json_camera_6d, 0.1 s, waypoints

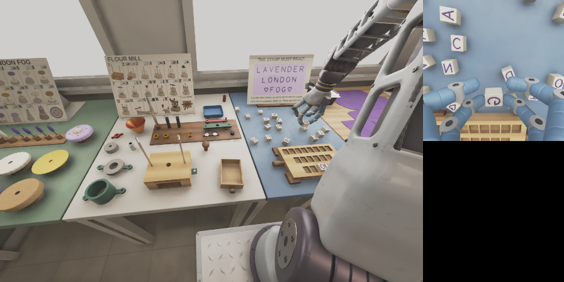R 430 -102 655, -1 68 73, 99 -7 8, 33, tips 18 -25 131, 18 24 131, -18 20 147, -18 -20 147. Base. Camera 489, 0 -68 -73
{"arm": {"position": [0.430, -0.102, 0.655], "rotation": [-0.109, -0.730, 0.674, 0.994, -0.075, 0.080], "gripper": 0.033, "thumb": [0.018, -0.025, 0.131], "index": [0.018, 0.024, 0.131], "middle": [-0.018, 0.020, 0.147], "ring": [-0.018, -0.020, 0.147]}, "base": [0.000, 0.000, 0.000]}

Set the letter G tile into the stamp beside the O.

{"arm": {"position": [0.423, -0.031, 0.589], "rotation": [0.553, -0.585, 0.593, 0.833, 0.413, -0.369], "gripper": 0.033, "thumb": [0.018, -0.025, 0.131], "index": [0.018, 0.024, 0.131], "middle": [-0.018, 0.014, 0.146], "ring": [-0.018, -0.014, 0.146]}, "base": [0.000, 0.000, 0.000]}
